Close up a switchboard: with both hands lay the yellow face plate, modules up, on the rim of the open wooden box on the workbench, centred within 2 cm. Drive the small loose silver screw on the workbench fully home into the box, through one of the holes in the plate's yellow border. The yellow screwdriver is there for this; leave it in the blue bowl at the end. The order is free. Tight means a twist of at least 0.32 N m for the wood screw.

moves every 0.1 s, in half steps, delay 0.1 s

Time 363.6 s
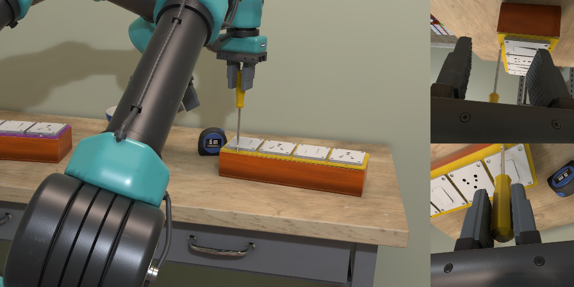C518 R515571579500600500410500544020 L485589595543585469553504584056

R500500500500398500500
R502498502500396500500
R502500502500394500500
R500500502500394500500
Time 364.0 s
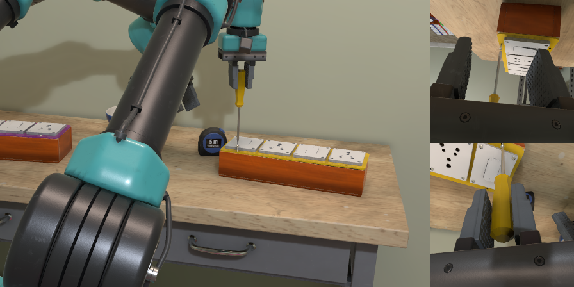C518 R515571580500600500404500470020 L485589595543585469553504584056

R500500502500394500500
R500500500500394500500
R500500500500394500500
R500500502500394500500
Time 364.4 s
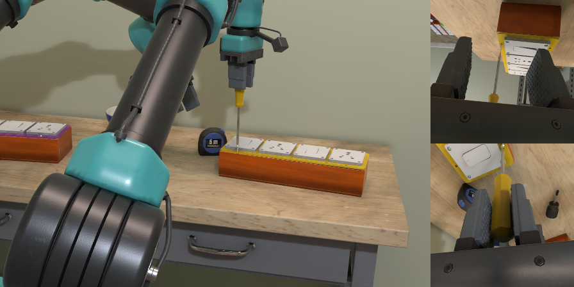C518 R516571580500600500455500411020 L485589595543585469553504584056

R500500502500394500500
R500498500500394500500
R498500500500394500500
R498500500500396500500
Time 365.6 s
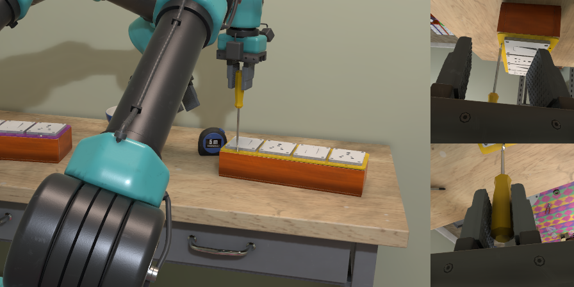C518 R515572580500600500590500456020 L485589595543585469553504584056

hold
R500502500
R498504500500504498500
R496506502500508498500
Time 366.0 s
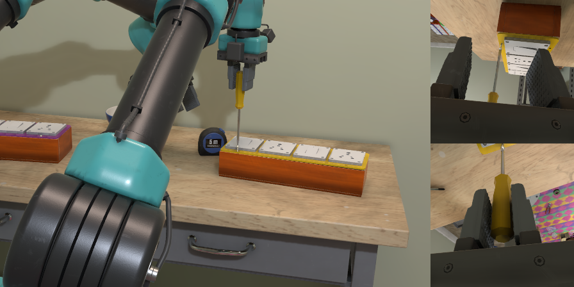C518 R515572580500600500590500456020 L485589595543585469553504584056

R498508502500506500500
hold
R500508500
hold
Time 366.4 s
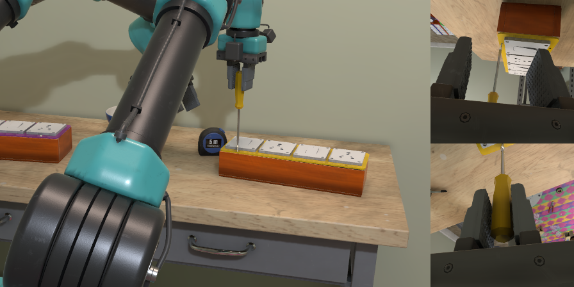C518 R515572580500600500588500453020 L485589595543585469553504584056

R498508502500508500500
R500508502500546500500
R500508500502586500500
R502508500502604500500
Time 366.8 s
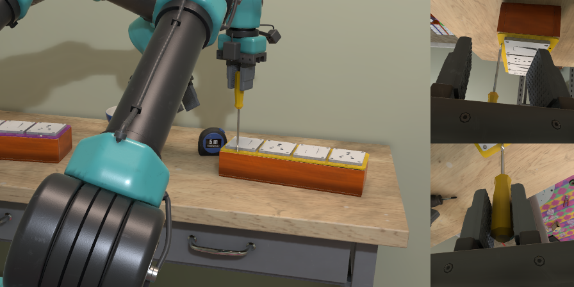C518 R515572580500600500575499434020 L485589595543585469553504584056

R502508502500608500500
R502508502500608500500
R502506498502608500500
R502506498502610500500
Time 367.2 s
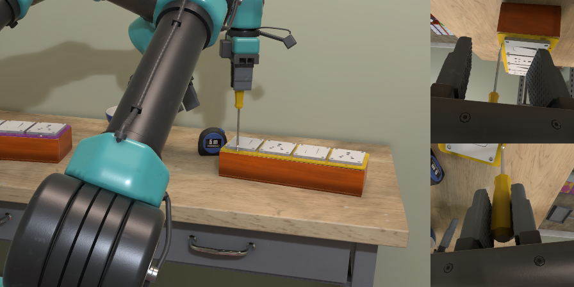C518 R516572580500600499505499400020 L485589595543585469553504584056

R502506500500610500500
R500506500500606498500
R498506498502604498500
R498506500500604498500
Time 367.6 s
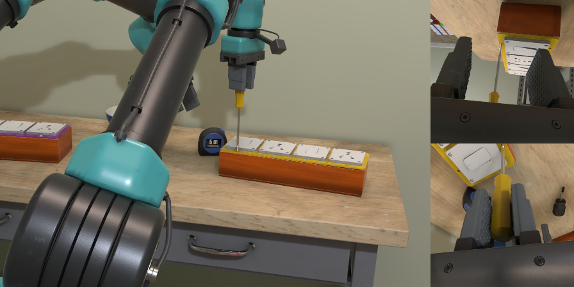C518 R516572579500600500432500427020 L485589595543585469553504584056

R502506500500604500500
R500506498502604500500
R500506498502604500500
R498506500500604498500
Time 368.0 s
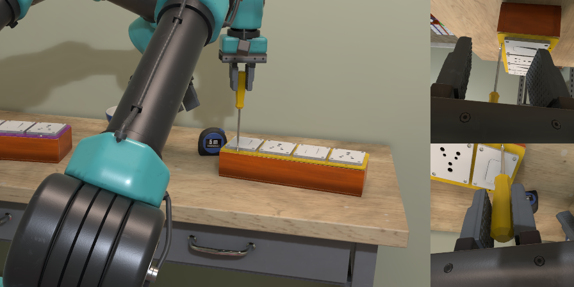C518 R515572579500600500400500494020 L485589595543585469553504584056

R500506500500606500500
R500506500500578500500
R500506500500538500500
R500506500
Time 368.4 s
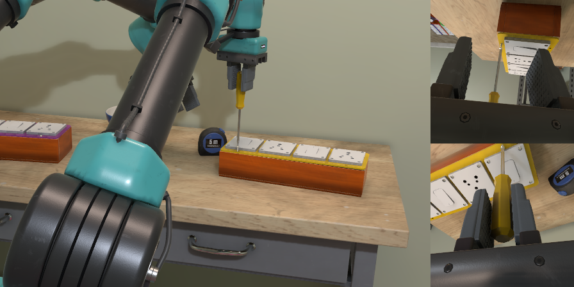C518 R515572579500600500416500553020 L485589595543585469553504584056

hold
hold
R500502498500498500500
R500496498500490500500
R500494502498462500500
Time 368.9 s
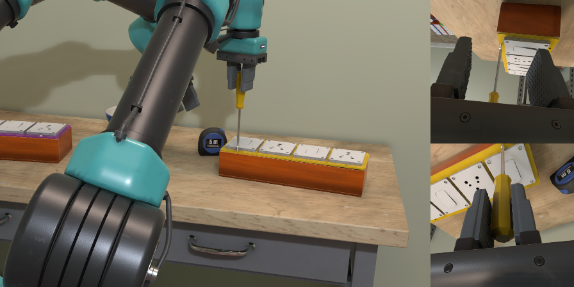C518 R515572579500600501415499553020 L485589595543585469553504584056

R498494502498424498500
R498498500500402498500
R502498500500396500500
R502500502498394500500
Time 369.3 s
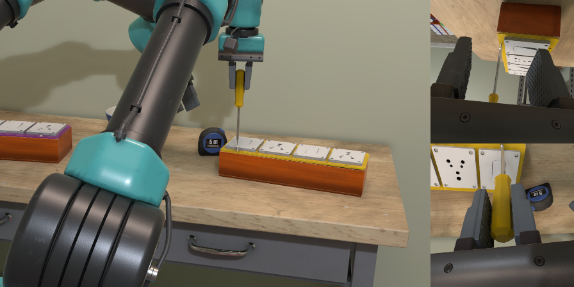C518 R515571579500600500400500498020 L485589595543585469553504584056

R502500502498394500500
R500500502500396500500
R500500502500394500500
R500498502500396500500
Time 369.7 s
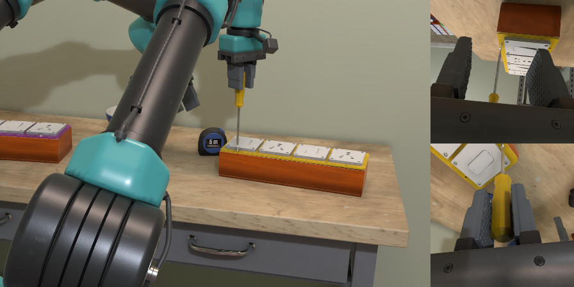C518 R515571580500600500432500427020 L485589595543585469553504584056

R500500500500394500500
R500500500500394500500
R500500502500394500500
R498500504498394500500
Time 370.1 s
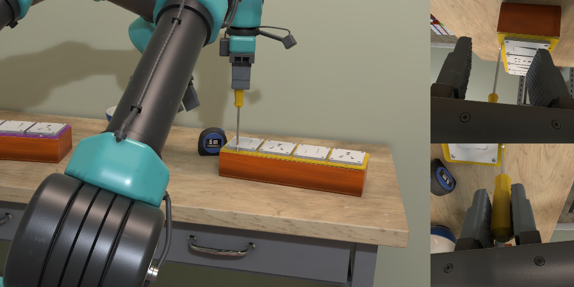C518 R515571580500600500506500400020 L485589595543585469553504584056

R498500502498396500500
R498500500500394500500
R498500500500396500500
R498502500500422500500
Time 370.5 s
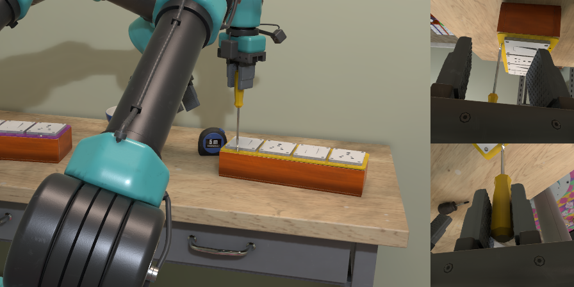C518 R515571580500600500576500435020 L485589595543585469553504584056

R500504500500466500500
R502504500
R502502500
R504502498500500500500
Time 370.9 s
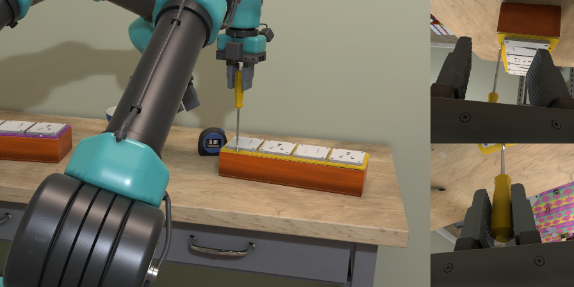C518 R515572580500600500590500456020 L485589595543585469553504584056

R504502498
hold
hold
R500502500500502500500
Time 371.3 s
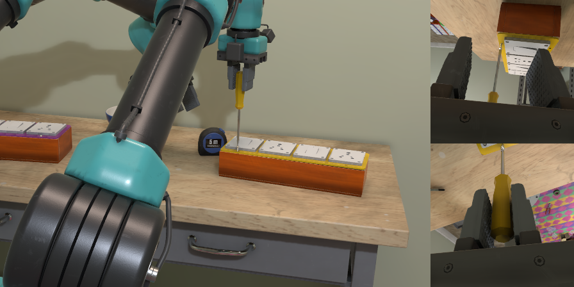C518 R515572580500600500590500456020 L485589595543585469553504584056

R500506500500506500500
R500506500500508500500
hold
hold
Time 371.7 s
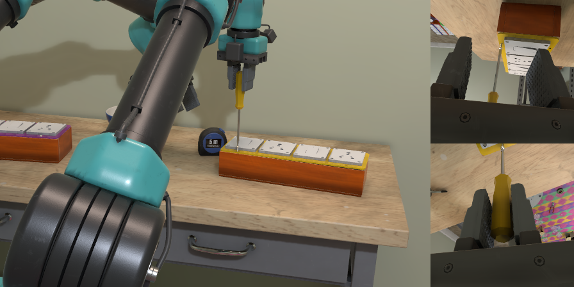C518 R516572580500600500588500452020 L485589595543585469553504584056

R500508500500544500500
R502508500500590500500
R502508500500606500500
R502508500500608500500
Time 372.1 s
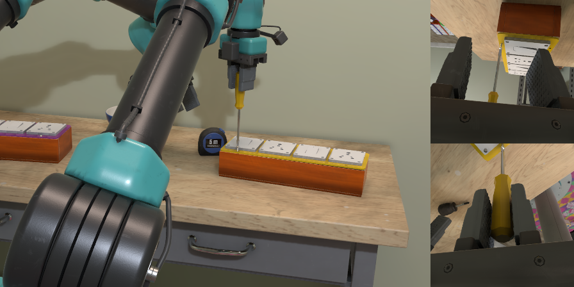C518 R516572580500600500561501421020 L485589595543585469553504584056

R498506500500610498500
R498506500500612498500
R502506500500608500500
R502506500500604500500
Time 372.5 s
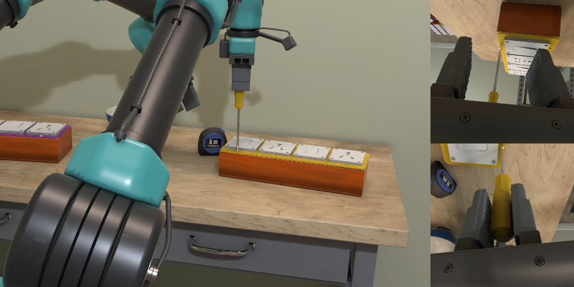C518 R516572580500600500485500401020 L485589595543585469553504584056

R502506500500604500500
R498506500500604498500
R498506498502604498500
R498506496502606498500
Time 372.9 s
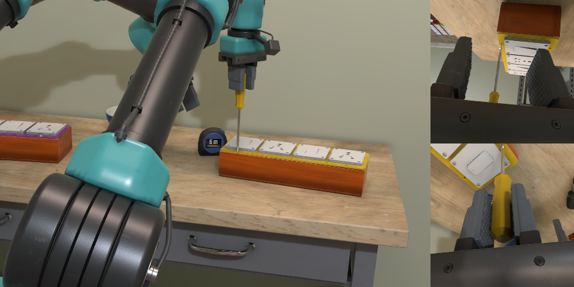C518 R516572579500600499420500439020 L485589595543585469553504584056

R500506498502604500500
R500506500500604500500
R500506500500606500500
R500506500500604500500
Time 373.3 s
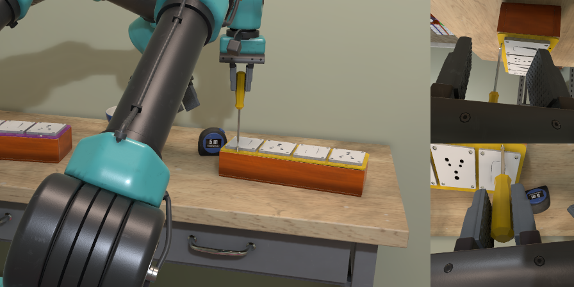C518 R515572579500600500401500512020 L485589595543585469553504584056

R500506500500580500500
R500506500500540500500
hold
hold
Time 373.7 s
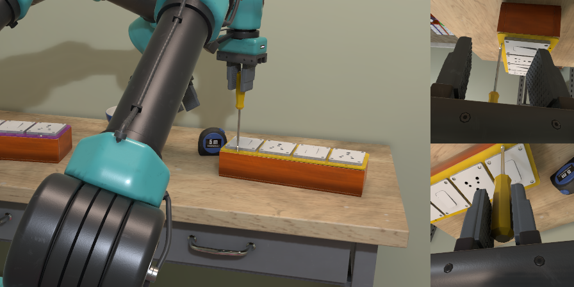C518 R515572579500600500416500555020 L485589595543585469553504584056

R498500500500496498500
R498494500500482498500
R500494502498448500500
R500496502498414500500
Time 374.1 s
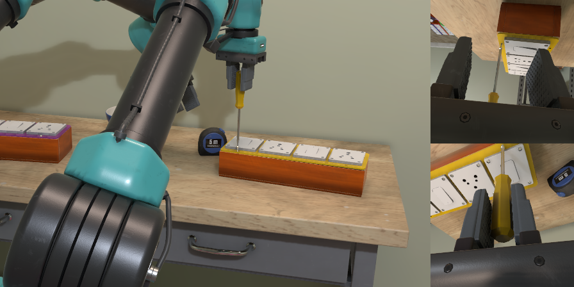C518 R515571579500600500411500545020 L485589595543585469553504584056

R502500500500398500500
R502498500500396500500
R502500500500396500500
R500500500500394500500
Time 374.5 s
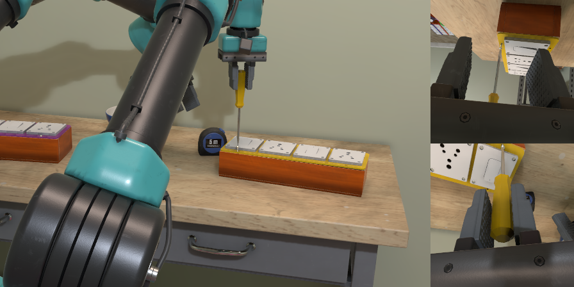C518 R515572579500600500405500470020 L485589595543585469553504584056

R502498502498394500500
R502500504498394500500
R500500502500396500500
R500500502500394500500
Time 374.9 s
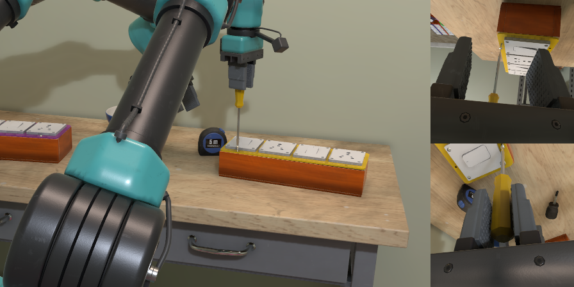C518 R516571580500600500455500411020 L485589595543585469553504584056

R500500502500394500500
R500500502500394500500
R498498500500394500500
R498500500500394500500
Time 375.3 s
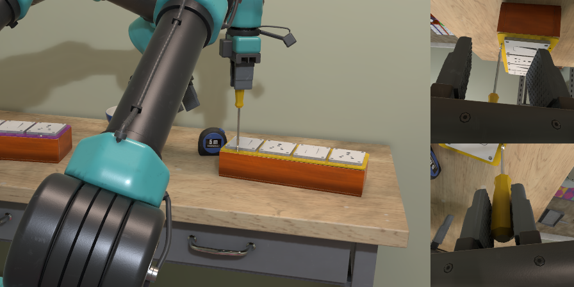C518 R516571580500600500533500406020 L485589595543585469553504584056

R498500500500394500500
R498500504498402500500
R498502504498438500500
R500506502
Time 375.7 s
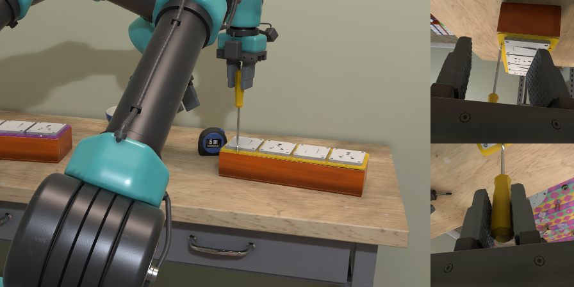C518 R515571580500600500588500452020 L485589595543585469553504584056

R502504498
R502502498500500500500
R504502498
hold
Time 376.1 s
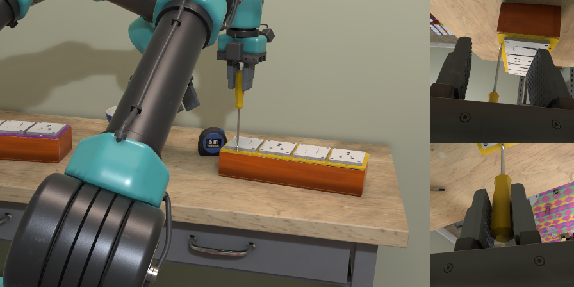C518 R515572580500600500590500456020 L485589595543585469553504584056

hold
R500502500
R500504500500504500500
R500506500500508500500
hold
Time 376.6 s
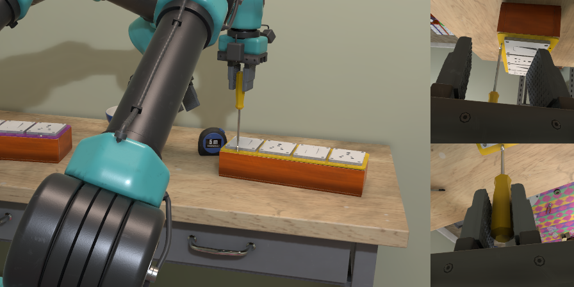C518 R516572580500600500589500455020 L485589595543585469553504584056

R498508500500502498500
hold
hold
R500508500500546500500
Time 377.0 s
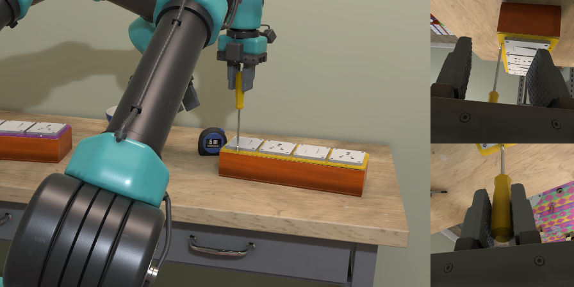C518 R515572580500600500588500452020 L485589595543585469553504584056

R502508500500590500500
R502508500500606500500
R502508500500608500500
R502506498500608500500
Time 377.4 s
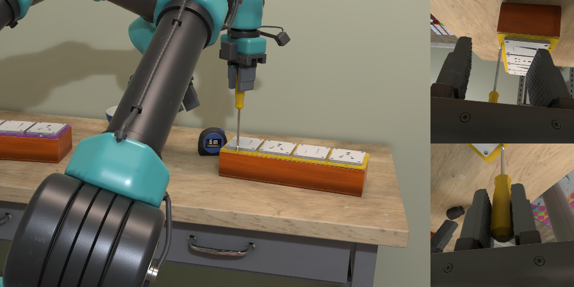C518 R516572580500600500553500415020 L485589595543585469553504584056

R502506498500606500500
R502506498500604500500
R498506498500604498500
R498506498500604498500
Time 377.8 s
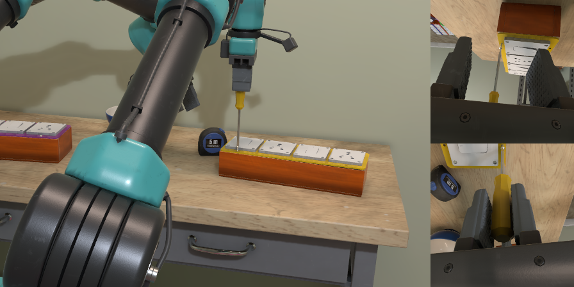C518 R516572580499600500478500403020 L485589595543585469553504584056

R500506498500606500500
R500506498500606500500
R500506498500602500500
R496506500500604498500
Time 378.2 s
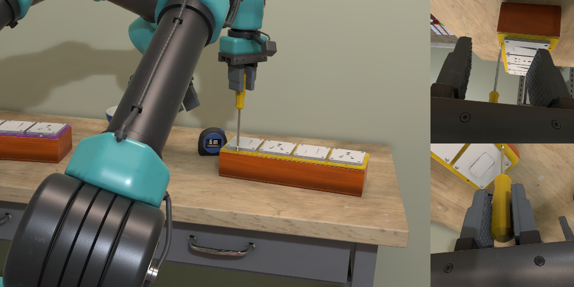C518 R516572579500600500416500446020 L485589595543585469553504584056

R498506500500604500500
R498506500500606500500
R500506500500604500500
R500506500500586500500
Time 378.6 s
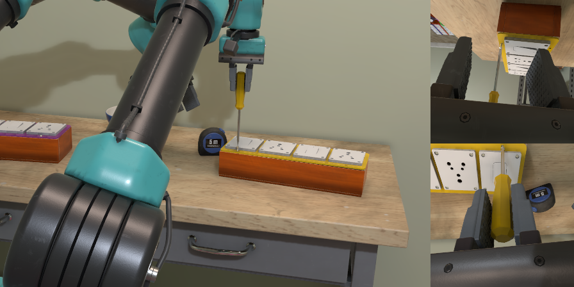C518 R515572579500600500402500519020 L485589595543585469553504584056

R500506500500544500500
hold
hold
hold
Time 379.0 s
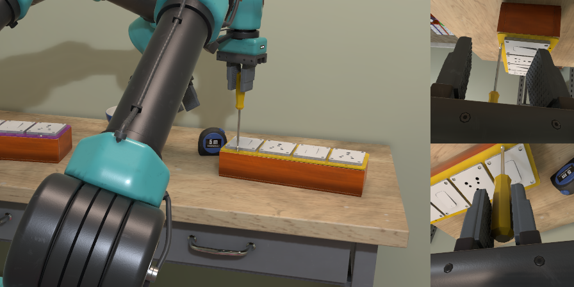C518 R515572579500600500416500554020 L485589595543585469553504584056

R500500500500496500500
R500494500500484500500
R500494500500448500500
R500496500500412500500
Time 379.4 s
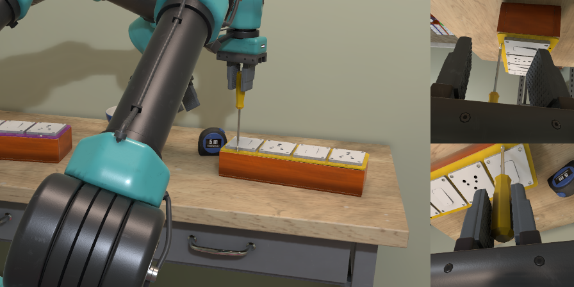C518 R515572579500600500411500545020 L485589595543585469553504584056

R502498500500398500500
R502498500500394500500
R502500500500396500500
R502500502500396500500
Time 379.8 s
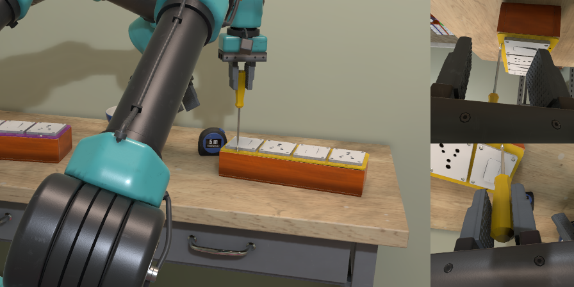C518 R515572579500600500405500470020 L485589595543585469553504584056

R502500502500394500500
R500500502500394500500
R500500502500396500500
R500500502500394500500
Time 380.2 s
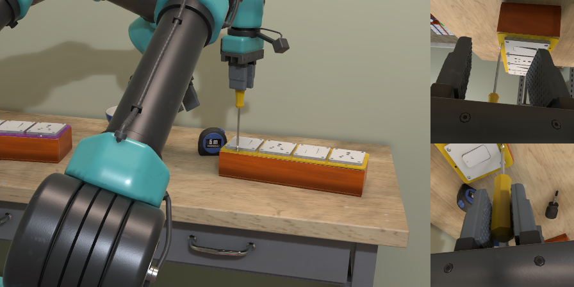C518 R516572579500600500455500410020 L485589595543585469553504584056

R500500502500396500500
R500500502500394500500
R498500502500396500500
R498500502500394500500
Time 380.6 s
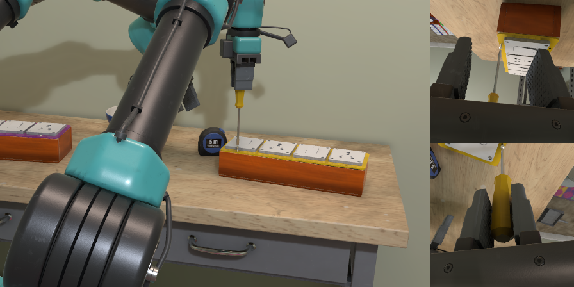C518 R516572580500600500533500406020 L485589595543585469553504584056

R498500502500396500500
R498500502500402500500
R498502500500438500500
R500504500500478500500
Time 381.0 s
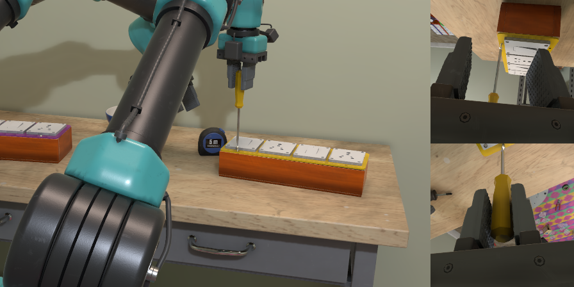C518 R515572580500600500588500452020 L485589595543585469553504584056

R502504500
R502502498
R504502498
hold
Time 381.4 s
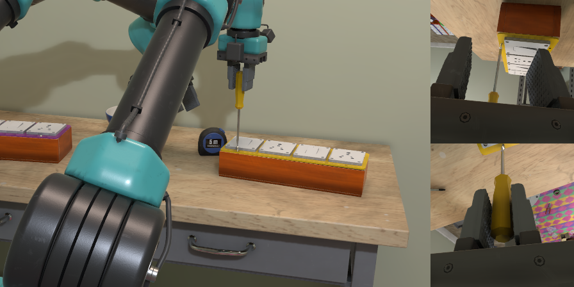C518 R516572580500600500590500456020 L485589595543585469553504584056

hold
R500502500
R498504500500504498500
R498506500500508498500
hold
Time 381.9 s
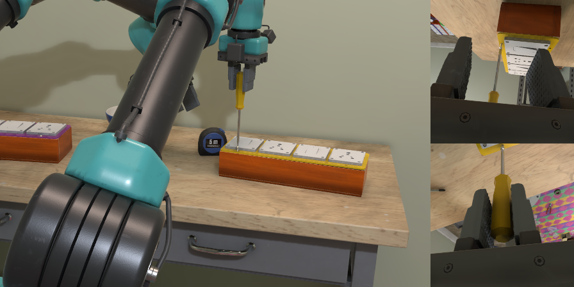C518 R516572580500600500589500455020 L485589595543585469553504584056

hold
R500508500500546500500
R502508500500590500500
R502508500500606500500
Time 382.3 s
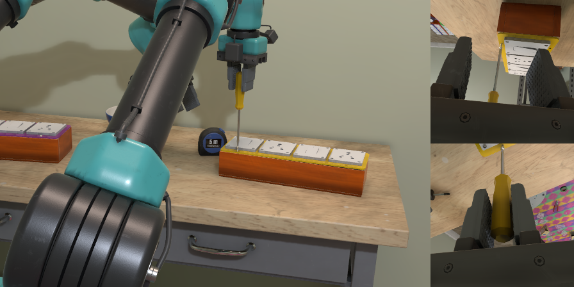C518 R516572580500600500581500442020 L485589595543585469553504584056

R502508500500608500500
R502506498500608500500
R502506498500604500500
R498506498500604498500
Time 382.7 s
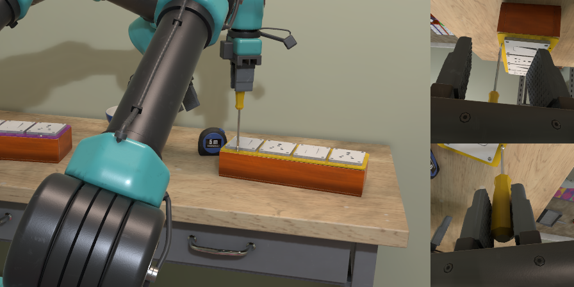C518 R516572580500600500515500401020 L485589595543585469553504584056

R498506498500604498500
R500506498500604500500
R500506500500606500500
R500506498500606500500
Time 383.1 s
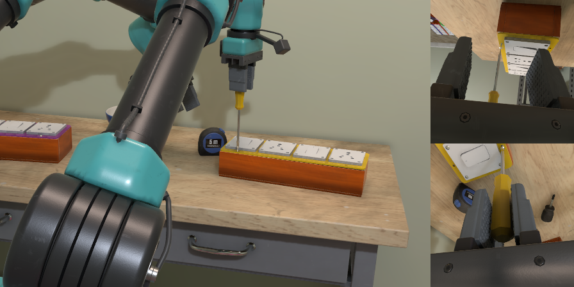C518 R516572579500600500443500418020 L485589595543585469553504584056

R500506500500604500500
R500506500500606500500
R496506500500606498500
R496506498502604498500
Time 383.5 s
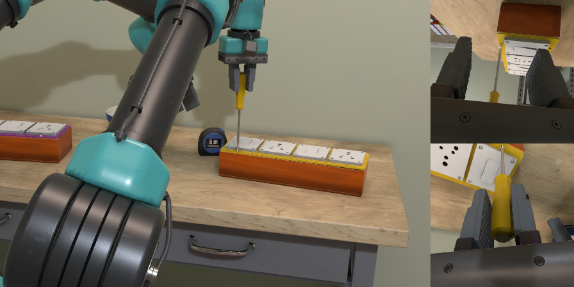C518 R516573579500600499402500482020 L485589595543585469553504584056

R498506498502604500500
R502506500500586502500
R500506500500544500500
hold
